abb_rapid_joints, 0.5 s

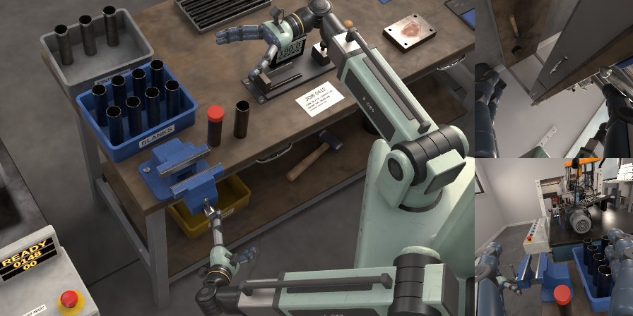R joints 50 93 45 86 -95 8, 521 -352 1203, 70 71 -8, 70 -71 -11, 126, tips 0 -75 146, 12 74 147, -12 74 147. L joints -1 55 79 73 -80 100, 449 -66 833, -4 -94 -34, 68 -27 68, 126, tips 0 71 147, 12 -74 147, -12 -74 147. Torso joints 692. Camera 356 793 2477, 7 -55 -83, -98 -21 6
T_ROB_R: MoveAbsJ [49.7,92.5,45.5,85.6,-95.0,8.4], vmax, fine, tool0;
T_ROB_R: g_MoveTo 126.1;
T_ROB_R: Set_thumb [0.0,-74.9,145.6];
T_ROB_R: Set_index [11.5,73.6,146.7];
T_ROB_R: Set_middle [-11.5,73.6,146.7];
T_ROB_L: MoveAbsJ [-0.8,54.9,78.8,72.9,-79.8,99.8], vmax, fine, tool0;
T_ROB_L: g_MoveTo 126.1;
T_ROB_L: Set_thumb [0.0,71.1,147.1];
T_ROB_L: Set_index [11.5,-74.1,146.5];
T_ROB_L: Set_middle [-11.5,-74.1,146.5];
Set_torso [692.4];

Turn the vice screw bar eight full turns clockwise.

T_ROB_L: MoveAbsJ [6.2,61.8,112.8,68.3,-87.7,105.7], vmax, fine, tool0;
T_ROB_L: Set_thumb [0.0,71.6,146.5];
